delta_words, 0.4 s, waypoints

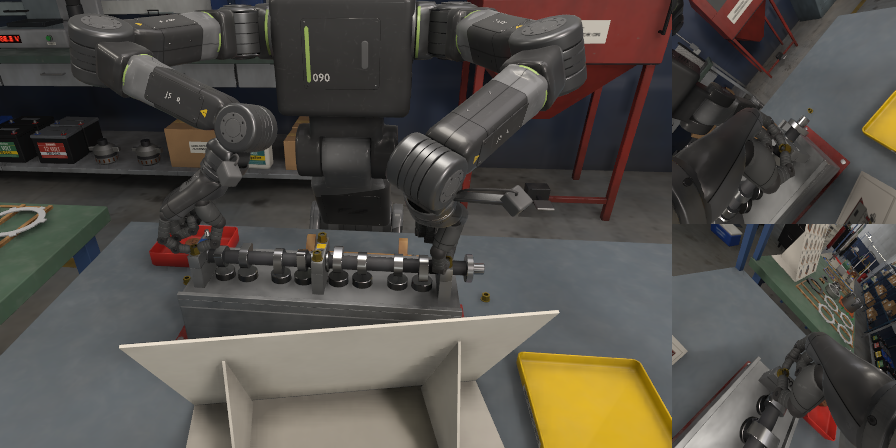R -236 422 644, 0 100 -1, -100 0 -10, 2, tips 18 34 106, 18 57 108, 7 45 63, -10 42 56, -22 42 51. L 152 423 597, -1 100 0, -42 0 -91, 2, tips 18 -34 106, 18 -57 108, 7 -45 63, -10 -42 56, -22 -41 51. Base. Camera 582, -1 50 86, 100 2 0

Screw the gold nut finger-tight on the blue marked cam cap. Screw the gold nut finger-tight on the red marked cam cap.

R right 1 tipaway 1 cw 12 close 2t499506497i501492495m500500500r500501500l500500500 L right 1 cw 12 tipright 1 close 2t500492496i501508496m500500500r499500500l500500500 B500500500
